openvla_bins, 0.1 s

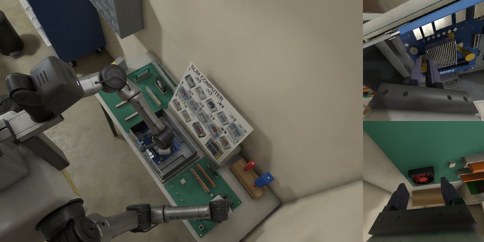R 199 391 1168, 28 17 95, -60 -74 31, 72. L -90 146 1247, -8 44 90, -12 -90 43, 14. Base. Camera 1254, 8 -44 -90

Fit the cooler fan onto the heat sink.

128 128 128 128 128 128 195 128 128 128 125 146 164 25 128 128 128
